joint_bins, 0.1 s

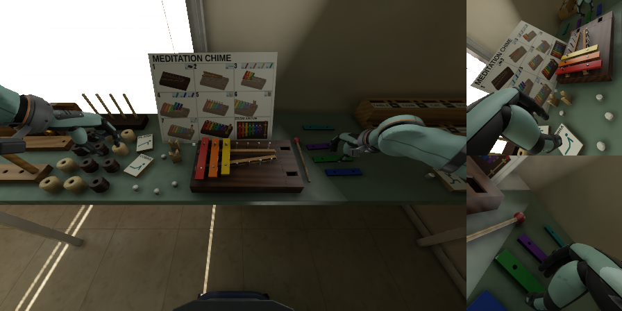R joints 63 86 -54 105 79 -58 59, 587 -353 810, 0 0 -100, 100 5 0, 35, tips 13 16 104, 18 63 105, 3 63 105. L joints 67 105 -41 120 122 -61 20, 492 301 950, 0 0 -100, -82 58 0, 17, tips 12 -19 105, 12 -60 106, 5 -37 62. Torso joints 134. Base. Head 0 34. Camera 226 0 1234, 64 0 -77, 0 -100 0

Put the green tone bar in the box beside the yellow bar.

126 127 127 127 125 130 128 110 128 128 128 128 128 128 128 128 128 128 128 128 128 128 128 128 53 128 128 128 128 128 128 128 128 128 128 128 128 128 128 128
